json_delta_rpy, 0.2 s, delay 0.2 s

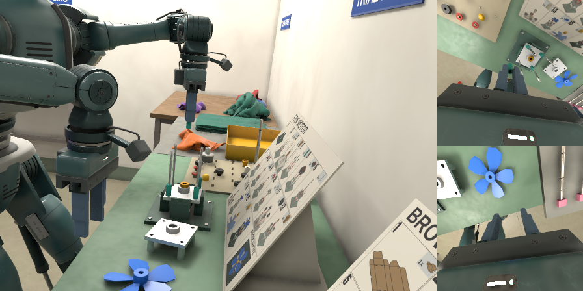R 361 -300 125, 1 1 -100, 1 -100 -1, 43. L 420 109 226, 0 0 -100, 33 -94 0, 12. Base. Camera 613 -819 421, -12 96 -27, 98 15 11

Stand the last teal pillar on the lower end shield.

{"left": {"position": {"x": -4.0, "y": -14.9, "z": -4.4}, "grip": 0.00}}
